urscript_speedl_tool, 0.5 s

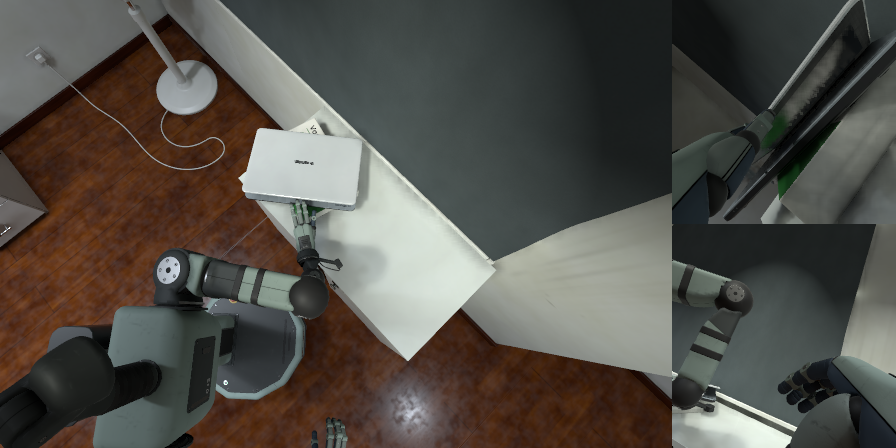R -46 946 -263, -15 56 81, 52 -65 55, 61, tips 13 3 104, 18 76 105, 3 76 105, -10 77 102. L -109 1116 271, -12 80 59, 19 60 -78, 24, tips 47 -87 63, 23 -122 80, 5 -126 88, -15 -122 81. Camera 1163, -1 97 24, 100 1 0

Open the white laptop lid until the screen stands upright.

speedl(in_tool([0.000, 0.000, 0.000, 0.00, 0.00, 0.00]), a=5) # right
rq_move(62) # right
set_thumb([0.000, 0.000, 0.000]) # right
set_index([0.000, 0.000, 0.000]) # right
set_middle([0.000, 0.000, 0.000]) # right
set_ring([0.000, 0.000, 0.000]) # right
speedl(in_tool([0.002, 0.003, 0.004, 0.00, -0.01, -0.01]), a=5) # left
rq_move(165) # left
set_thumb([0.000, 0.000, 0.000]) # left
set_index([0.000, 0.000, 0.000]) # left
set_middle([-0.002, -0.003, -0.004]) # left
set_ring([0.000, 0.000, 0.000]) # left
